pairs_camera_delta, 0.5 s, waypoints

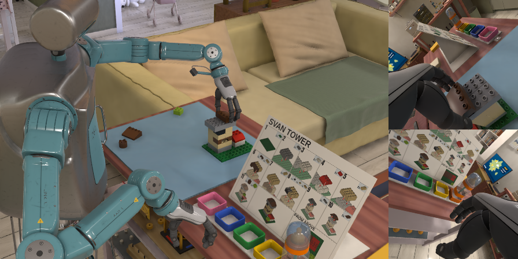R -8 282 1317, -1 87 50, 100 -4 7, 57, tips 15 10 124, 21 83 125, 4 83 125. L 113 -56 1895, -1 87 50, -57 -42 71, 69, tips 15 -4 125, 21 -89 125, 4 -89 125. Base. Camera 1852, 1 -87 -50

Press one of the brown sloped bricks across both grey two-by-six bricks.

R: position x=+0 y=+0 z=+0 grip=+1 thumb thumb_x=+0 thumb_y=-1 thumb_z=+0 index index_x=+0 index_y=+0 index_z=+0 middle middle_x=+0 middle_y=+0 middle_z=+0 | L: position x=+0 y=-20 z=-11 grip=+1 thumb thumb_x=+0 thumb_y=+0 thumb_z=+0 index index_x=+0 index_y=+0 index_z=+0 middle middle_x=+0 middle_y=+0 middle_z=+0 | base forward=+0 left=+0 turn_left=+0.0
